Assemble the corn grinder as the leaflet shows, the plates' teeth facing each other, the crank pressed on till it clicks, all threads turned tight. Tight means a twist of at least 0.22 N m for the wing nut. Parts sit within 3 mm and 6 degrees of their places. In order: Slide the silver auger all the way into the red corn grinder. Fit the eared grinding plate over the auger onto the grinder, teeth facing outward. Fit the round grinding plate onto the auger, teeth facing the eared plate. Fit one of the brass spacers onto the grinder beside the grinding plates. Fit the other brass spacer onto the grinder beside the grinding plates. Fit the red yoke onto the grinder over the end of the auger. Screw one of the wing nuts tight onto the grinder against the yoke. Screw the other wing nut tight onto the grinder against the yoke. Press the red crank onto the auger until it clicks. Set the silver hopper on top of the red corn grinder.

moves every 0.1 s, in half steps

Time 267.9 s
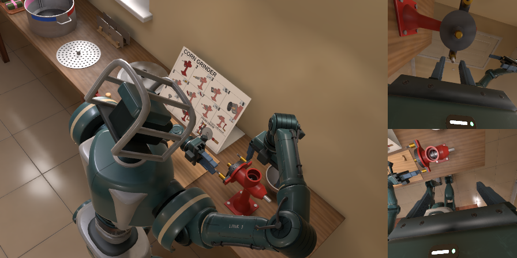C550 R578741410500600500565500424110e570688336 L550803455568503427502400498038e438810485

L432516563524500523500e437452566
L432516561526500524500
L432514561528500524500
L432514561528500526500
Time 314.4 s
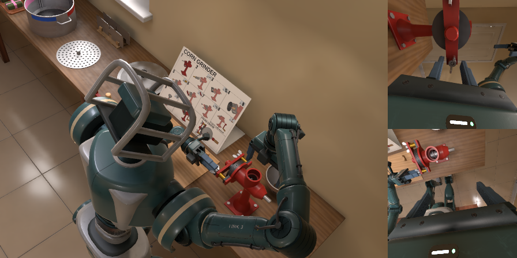C550 R578741410500600500565500424110e570689336 L553802452568499427482403485044e441813481

L483520482488500514500
L481522483486500516500
L486520486486502516500
L491528491486502514500
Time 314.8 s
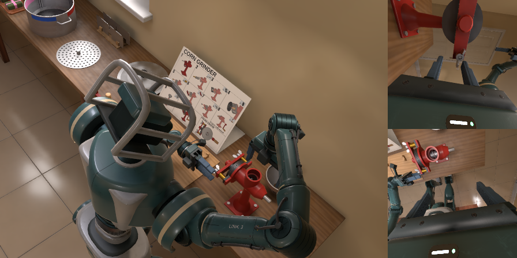C550 R578741410500600500565500424110e570689336 L549806448568500427493400494045e437813479

L497536496486500514500
L502530500486500516500
L507522505487500518500
L523514521486500516500
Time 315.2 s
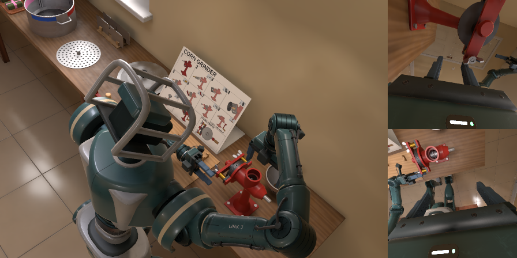C550 R578741410500600500565500424110e570689336 L550812448568500426504400505045e438814478

L536508535486500516500
L531500530486498516500
L521490517486498516500
L509476507486500516500
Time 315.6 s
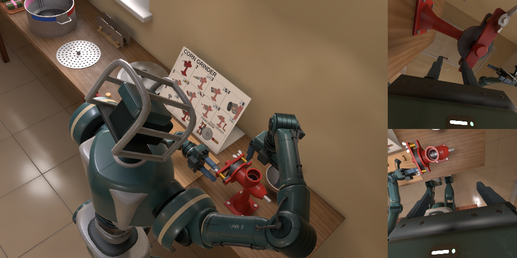C550 R578741410500600500565500424110e570689336 L555813453568500426516402515044e444813481

L505464505486500516500e504488524
L500466502486500514500e497488521
L491472493484500515500
L474474476484500515500
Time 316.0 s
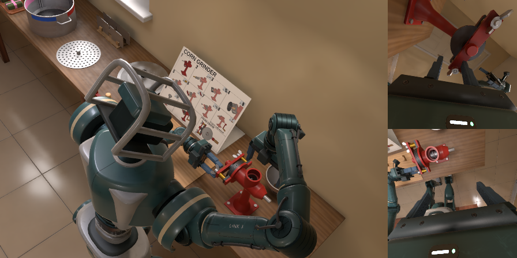C550 R578741410500600500565500424110e570688336 L555806453568500426528407526044e443811485

L460474463486500514500
L462482465486500516500
L474496476486500516500
L481514483486500514500
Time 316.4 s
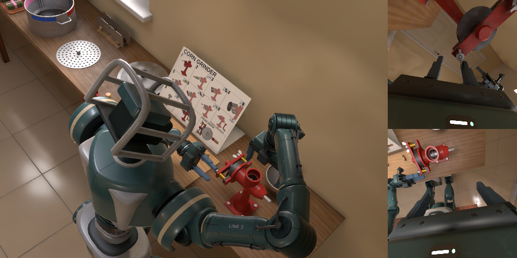C550 R578741410500600500565500424110e570688336 L548802447568500427538414535045e436810485

L481528483486502514500
L486528488486502516500
L495526495486500516500
L512530510486500516500
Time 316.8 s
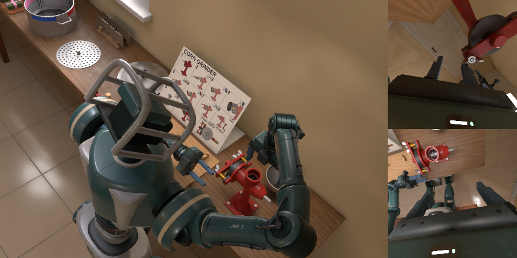C550 R578741410500600500565500424110e570688336 L546807444568499427547424544045e433811483

L526536522486500516500
L526526524486500516500
L519506519486500516500
L519486517486500516500
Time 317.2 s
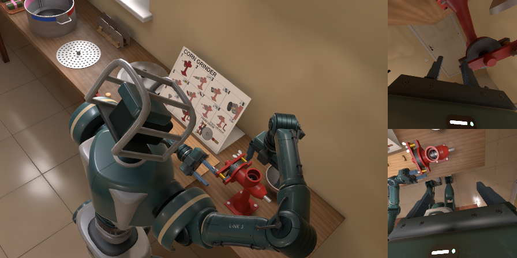C550 R578741410500600500565500424110e570688336 L550812448567499426556435551044e438811484

L521476519486500516500
L516474514486498516500
L505472505486498516500
L489458492486500514500
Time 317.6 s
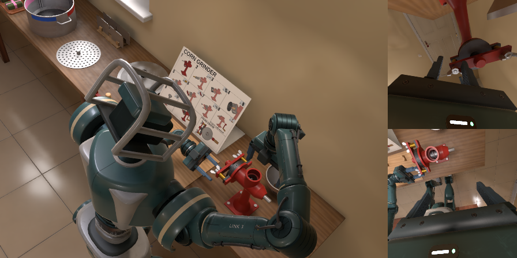C550 R578741410500600500565500424110e570688336 L553807451568500426563448558044e440809488

L481446483486500514500
L479456481486500514500
L481478483486500514500
L477496479486500516500
